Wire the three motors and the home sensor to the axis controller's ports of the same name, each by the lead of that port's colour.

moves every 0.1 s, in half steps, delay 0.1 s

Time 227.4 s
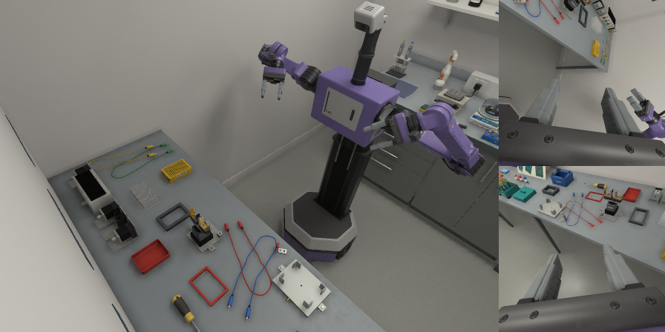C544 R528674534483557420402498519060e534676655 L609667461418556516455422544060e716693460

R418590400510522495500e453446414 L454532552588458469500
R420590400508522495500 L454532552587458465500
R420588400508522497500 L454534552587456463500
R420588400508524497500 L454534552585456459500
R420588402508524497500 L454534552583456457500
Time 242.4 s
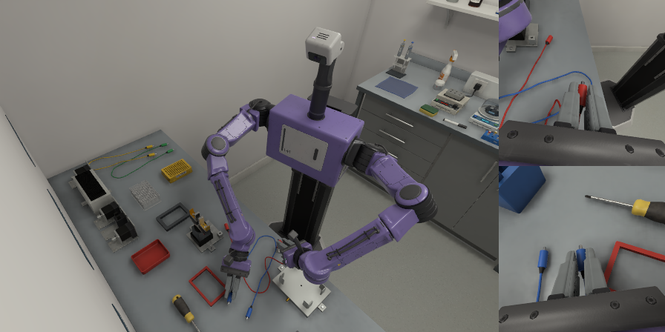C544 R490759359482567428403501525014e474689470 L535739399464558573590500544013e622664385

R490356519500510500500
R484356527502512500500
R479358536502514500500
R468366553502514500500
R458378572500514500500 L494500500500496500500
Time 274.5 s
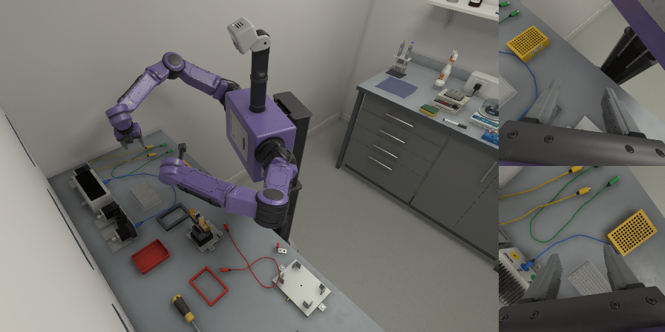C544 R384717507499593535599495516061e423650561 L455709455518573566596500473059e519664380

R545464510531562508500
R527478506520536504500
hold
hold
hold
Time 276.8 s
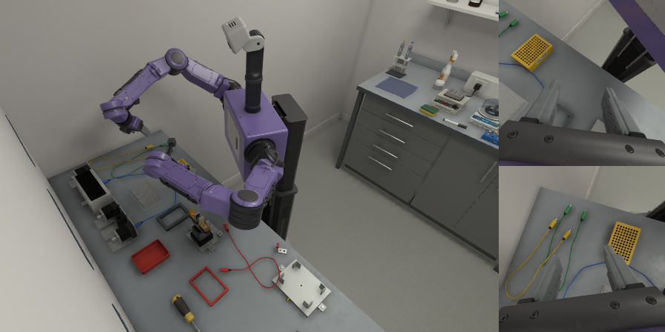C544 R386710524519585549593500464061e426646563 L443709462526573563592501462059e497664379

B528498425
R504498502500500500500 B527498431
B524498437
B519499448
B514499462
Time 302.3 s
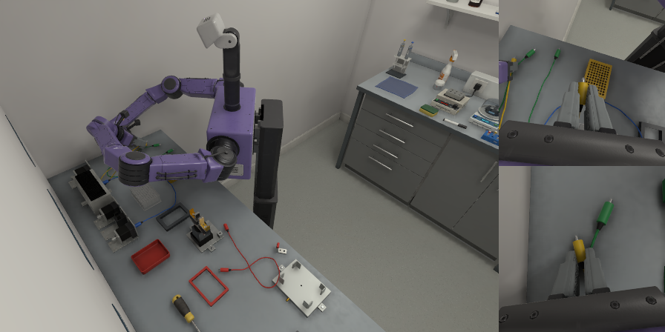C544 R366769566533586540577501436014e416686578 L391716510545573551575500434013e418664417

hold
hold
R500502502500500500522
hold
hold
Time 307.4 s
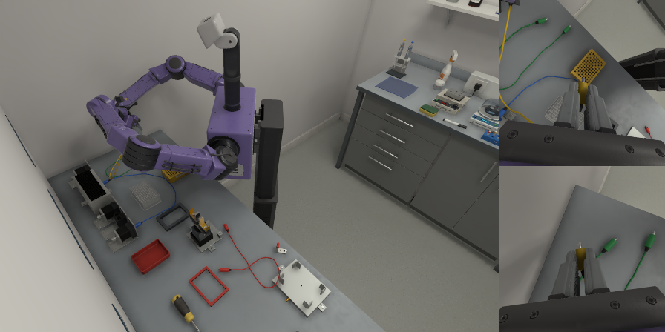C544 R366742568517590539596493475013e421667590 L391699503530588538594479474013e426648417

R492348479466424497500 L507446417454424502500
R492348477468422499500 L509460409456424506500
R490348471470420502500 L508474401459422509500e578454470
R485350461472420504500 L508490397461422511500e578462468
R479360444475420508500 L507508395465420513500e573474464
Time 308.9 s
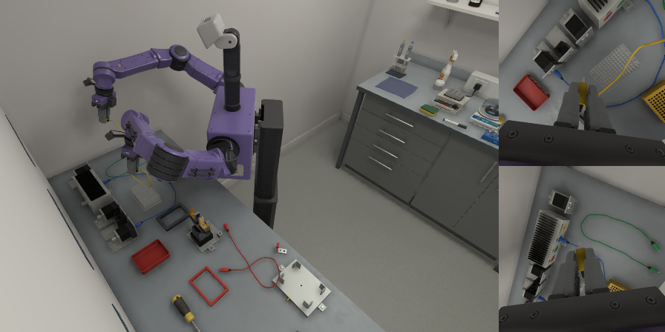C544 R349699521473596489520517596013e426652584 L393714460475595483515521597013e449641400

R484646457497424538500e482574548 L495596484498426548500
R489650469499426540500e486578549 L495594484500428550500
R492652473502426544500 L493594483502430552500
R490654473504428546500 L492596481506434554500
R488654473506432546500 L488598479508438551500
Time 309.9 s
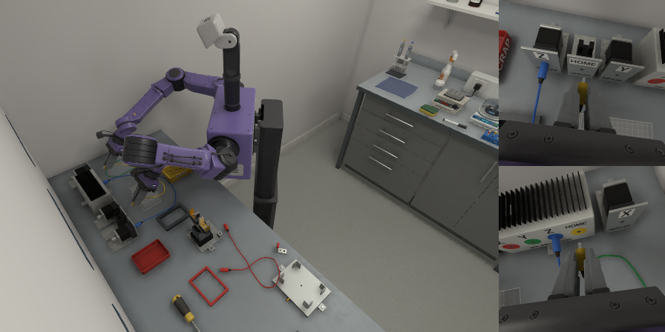C544 R342753507452577459436501577013e419683592 L388751452450574455434501575013e424649419

L493530491
hold
L500502500
hold
hold
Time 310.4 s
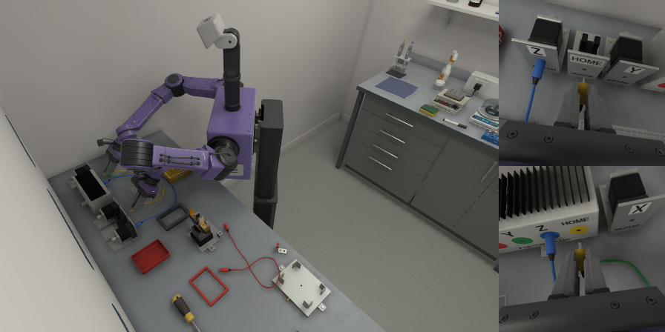C544 R340760505451577458435500576013e418689588 L387757451449573454433500574013e421654421

L494506495
L489512489
L485518485
L485520483
L483514483
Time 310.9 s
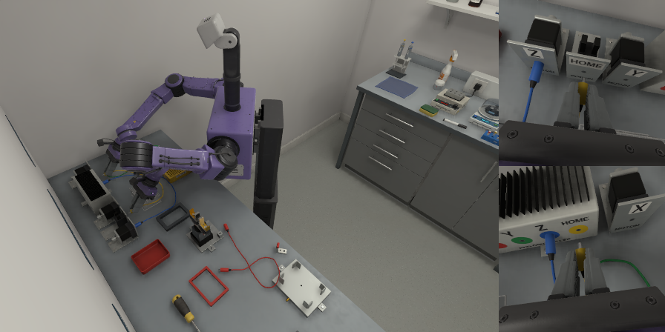C544 R340760505451577458435500576013e418689588 L385758449449573454433500574013e421654420

L481508484500502502500
L481502484
L481500484
L479500484
L476500482
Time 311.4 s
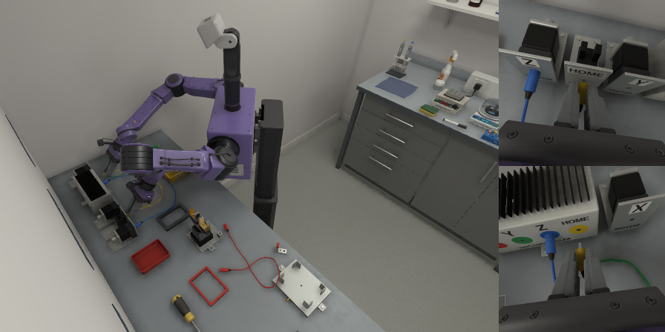C544 R340760505451577458435500576013e418689588 L383760447449573455434500575013e421656418

L476500482
hold
hold
hold
hold
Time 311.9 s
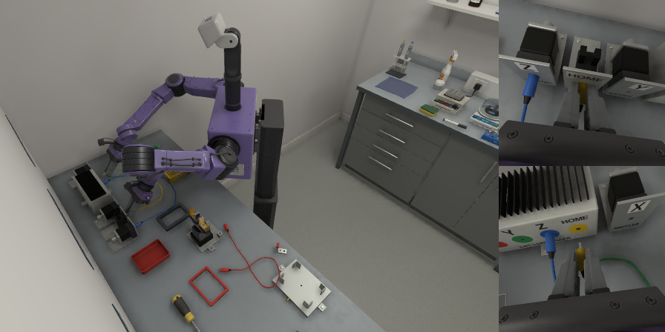C544 R341759506451576458435500576013e418689588 L382760446449574456434500575013e422656416

L494500495
L500500502
hold
L502500502
hold
hold
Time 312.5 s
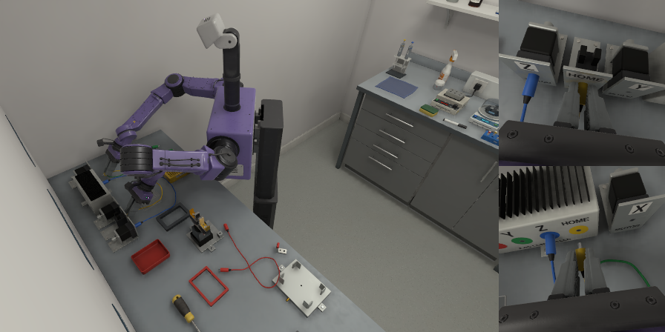C544 R340760505451577458435500576013e418689588 L382760446449573455434500575013e421656417

hold
R494502495505500494500 L500498502500500500523
R487504491513498485500
R481504486516498481500
R479504484518498478500 L502496500
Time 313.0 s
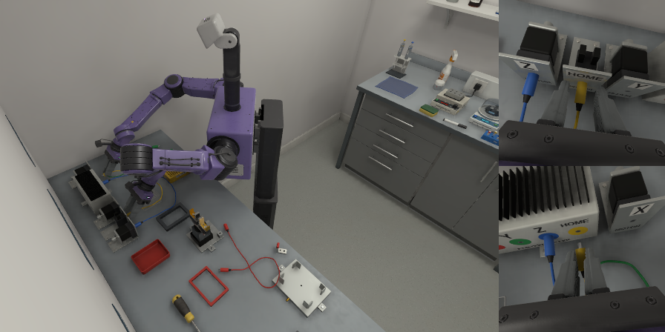C544 R339760505454580461435500576013e417689586 L382760446448573455434500575036e421656418

R480504482 L506478505
R482502481 L513452511
R482500481504500496500 L520416518
R483498483 L524386522e555430483
R478498482 L524366522e570422478
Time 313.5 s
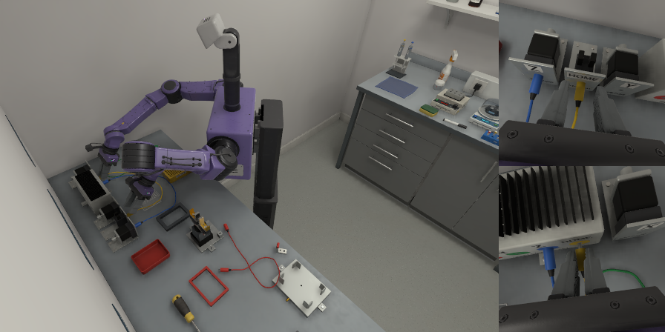C544 R336761501462586467434500575014e416690575 L383752448448573455434499575036e423652417

R478498480 L522356518e580424475
R478498482 L517352515e588430473
R480498482 L515352513
L513360509
R487500487497498506500 L511374509500498498500
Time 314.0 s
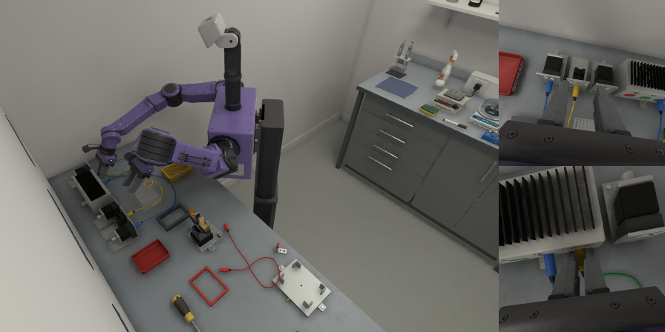C544 R334761500464588468434501576013e416691569 L388724452448572455434499575036e438638412

L506410503
L500450500
hold
hold
hold
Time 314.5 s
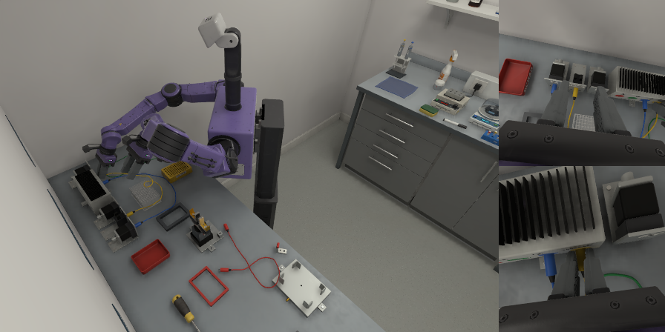C544 R334761500463587468434500575013e416691569 L390710453449573454433500575036e448633409

R487500487496500504500 L494504497
hold
hold
R491500491
R496500494
R500500498
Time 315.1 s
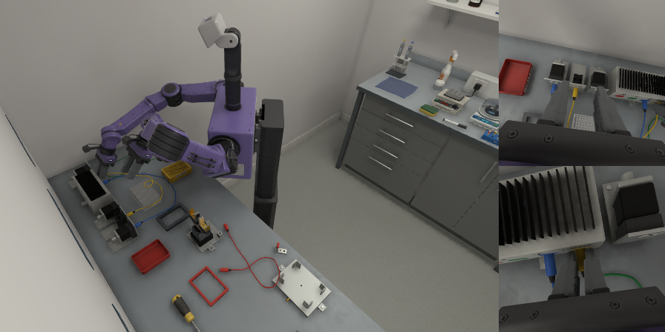C544 R334761500463587468434500575013e416691569 L390710453449573454433500574036e448633409

R504500502
hold
R504500502
L502498500
hold
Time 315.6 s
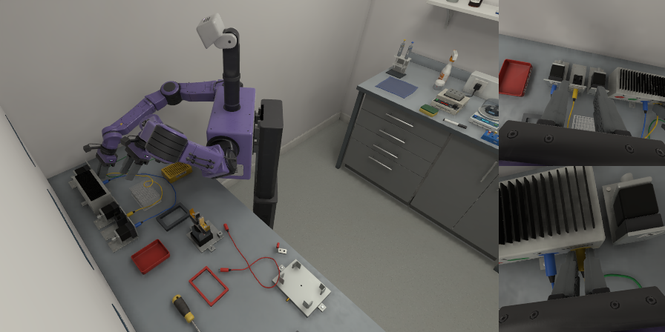C544 R334761500462586466434500575013e416690572 L389710453449573454433500574036e448633409

R504500502 L502498502500502500500
hold
R504500502
R502498500500500500500
L502500500
hold
R502498502
R500498500
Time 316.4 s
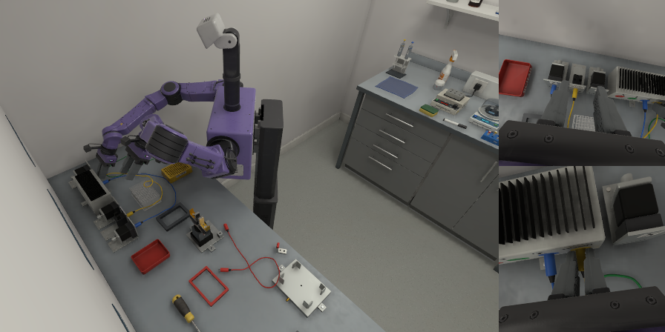C544 R334761500461586466434500575013e416691572 L389710453449573455434500575036e448633409

hold
hold
hold
R500500500500500500523 L500500504500502496523
L503510516496520478500
L509520531492540456500
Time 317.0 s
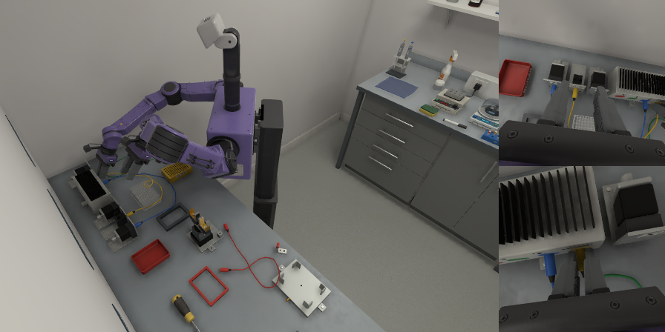C544 R334761500462586466434500575013e416691572 L389710453449573455434500575036e448633409

R502500500 L512528543491560441500
R502496502 L514532551492570432500
R509478507 L515534555496578432500
R517454517500500498500 L515534555501582436500
R529426530500508494500 L517532555505584439500
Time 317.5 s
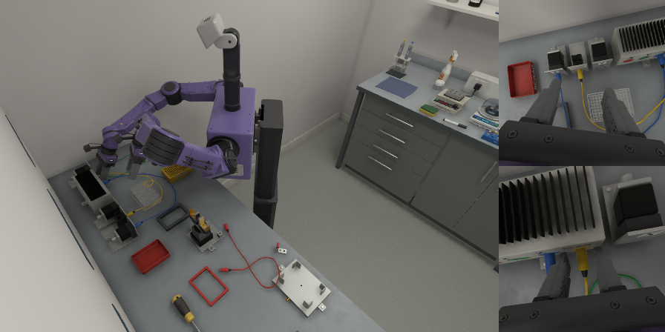C544 R334760500462586466434500575036e416690573 L391715460463587466468522592059e445636409

R536408543497518486500 L517530555509586443500
R538414549494540474500 L517530557514588447500
R538430553493560462524 L517530555518590448500
R538452553492578454500 L517530555522590452500
R539464555494586450500 L514528553526592456500
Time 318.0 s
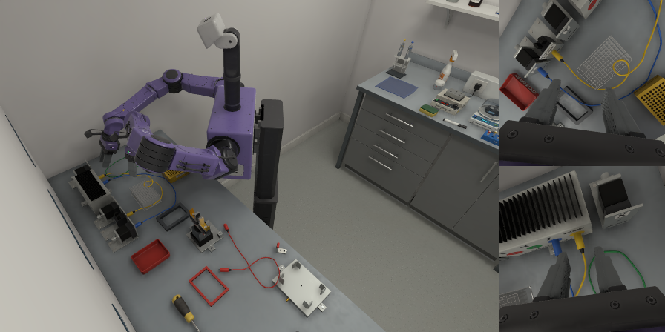C544 R340746508465589470447508585048e417679582 L394721471486598486531518593059e438642408

R539474557498590452500 L515528555531592461500
R541480561500592454500 L515526555535592465500
R543486563505594457500 L517526557540590471500
R543488565507596459500 L517524555544590472500
R543492565509598463500 L517524555550588476500
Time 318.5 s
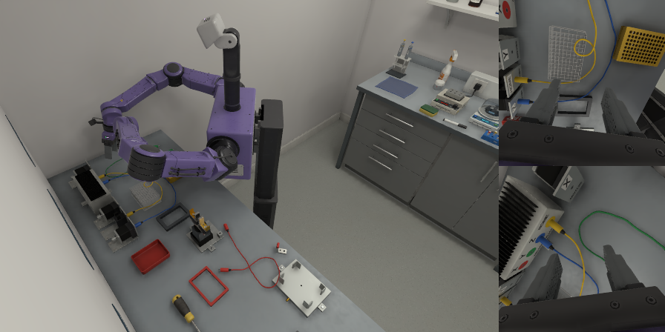C544 R348740518480597484507518598060e418672584 L397727482511599506580487558059e431650407

R543494565513598467500 L515524555555588479500
R543494565515598469500 L515522555559586483500
R543496565520598472500 L515522555563584489500
R543496565522598474500 L517522555566580493500
R543496565526598478500 L515522555570576494500
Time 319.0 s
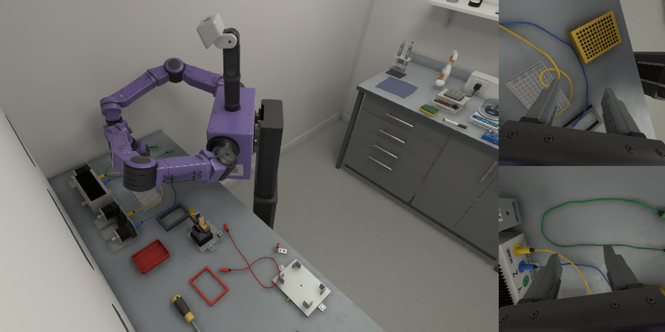C544 R356739531497600499567503574060e420668586 L400731492535590526594465497059e424662408

R543498565529598482500 L514520553574574498500
R543498565533598483500 L512520553576570500500
R543498565535596487500 L512518553581566503500
R545498565537596489500 L512518551579560506500
R543500565542594493500 L509512537561542505500
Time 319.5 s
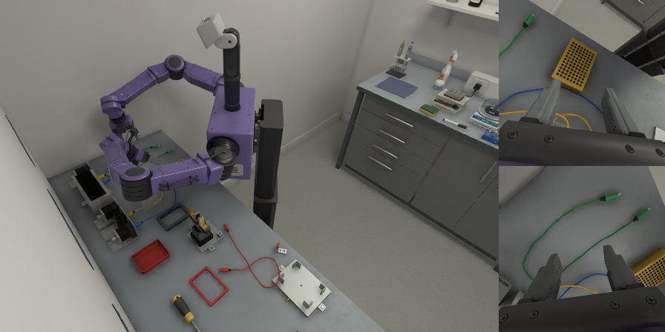C544 R364738543513598514597484518060e421664586 L403735503554572544576480439059e418676410

R543504565544592494500
R543508563548590498500
R543512563550588502500
R545528565548580504500 L502500500
R545546565543568505500e499508508
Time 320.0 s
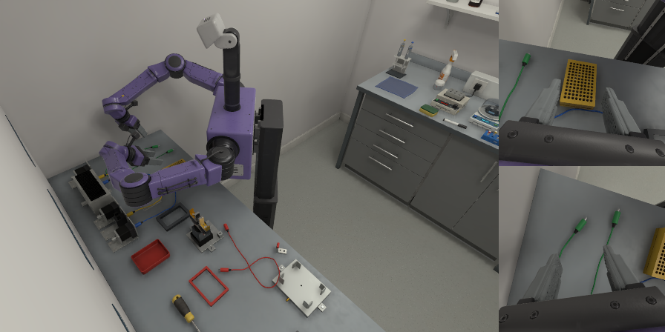C544 R372739555529591528588486454060e421663586 L404737507562560551564500423059e416683412

R538568553530546504500e495524512
R527578538518526501500
R516562521
R509538509
hold
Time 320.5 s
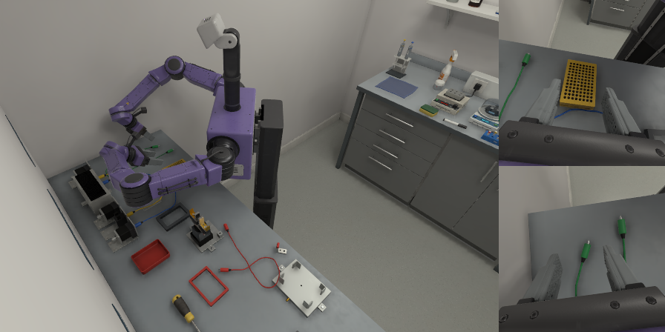C544 R379751565538585536569499428060e421667588 L404737507561560551564500423059e416684412

hold
hold
hold
R502518502500500502488
R506536503
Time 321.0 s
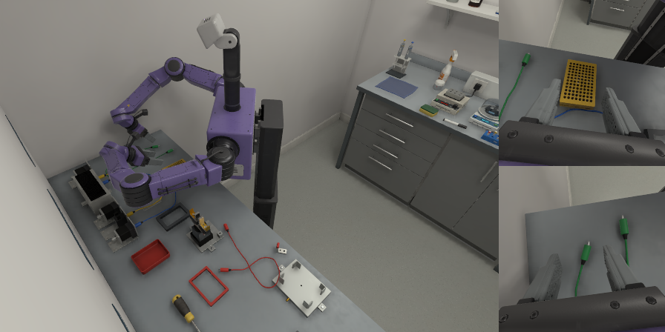C544 R379753565538585536569500428060e420668588 L404737507561561551564500423059e416683412

R511554507498500502500
R511562507
R511562507
R508558505
R506550503
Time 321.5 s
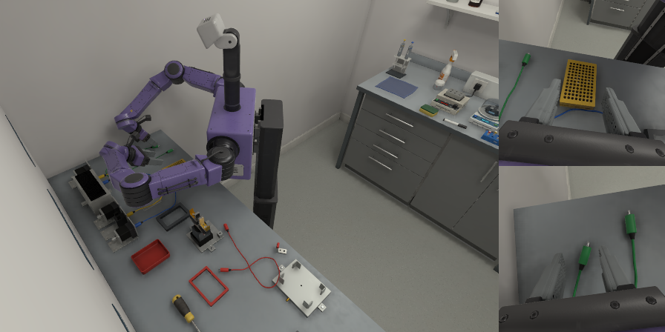C544 R381763566537586535569500428048e420673590 L404737507561561551564500423059e416683412

R504540504
R502526502
hold
R500506500
hold
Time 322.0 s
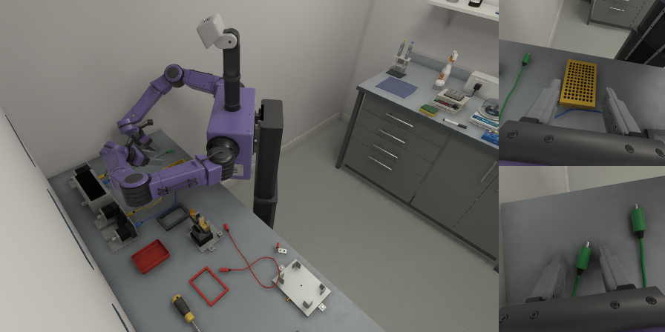C544 R382769567537586535569500428048e419677590 L404737507561561551564500423059e416683412

hold
R500500500500502500460
R500500500500502500460
R500500500500500500460
R502500500500500500493
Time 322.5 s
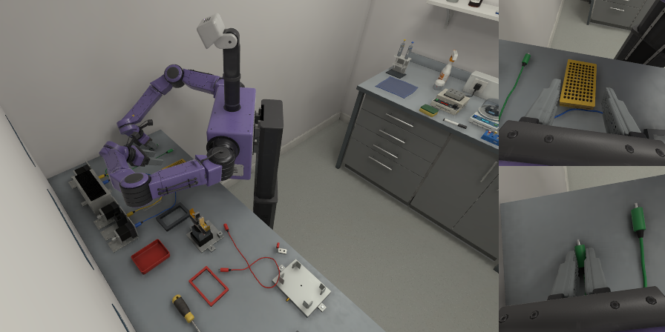C544 R382769567537586535568500427014e419678590 L404737507561561551564500423059e416683412

R502500500500500500493
R502500500500500500493
R500500500
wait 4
R500468500
R500434502
R500394502
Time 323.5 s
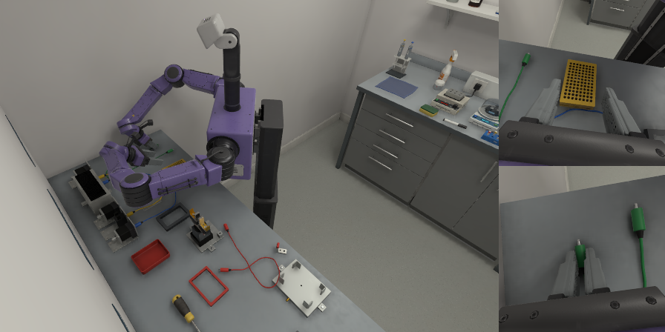C544 R382769567537586535569500427014e419677590 L404737507561561551564500423059e416683412

R504370504 L500500504
R504356506 L498504528
R507352507 L495510557
R507352511 L491516589502502500500
R507352513 L489520611
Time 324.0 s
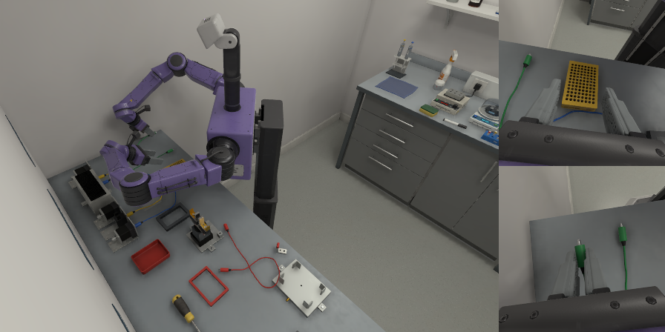C544 R382745567537586535569500427014e424663593 L404737510561561551564500423059e415684415

R507352515 L490522623e463518609
R507350513 L491522629
R507350513 L489526631
R507352511 L489528631
R507360511 L488536627
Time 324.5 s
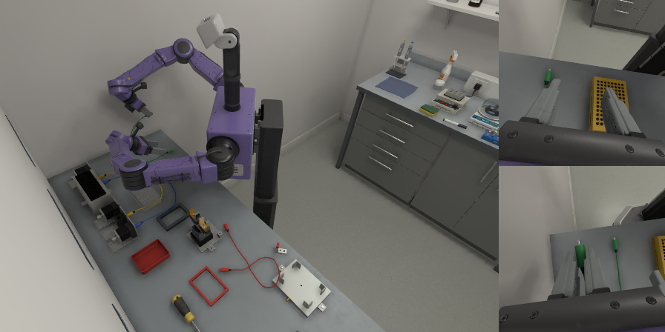C544 R383717570537586535569500427014e432647593 L401741533562560550563500422059e408688435

R507374511 L490546619
R505410508 L494558593
L495562563
L497550532
hold
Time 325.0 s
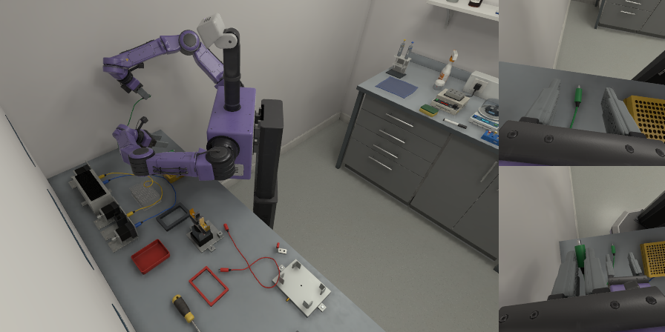C544 R384695572537586535569500427014e439637589 L400750554563560550563500422059e409695457

hold
hold
hold
hold
L500500500
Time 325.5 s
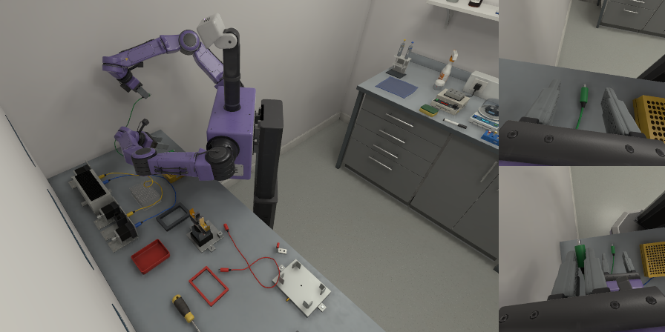C544 R384694572537586535569500427014e439636589 L399754555562560551563500422059e409698460

hold
hold
hold
hold
L512514501500500500475
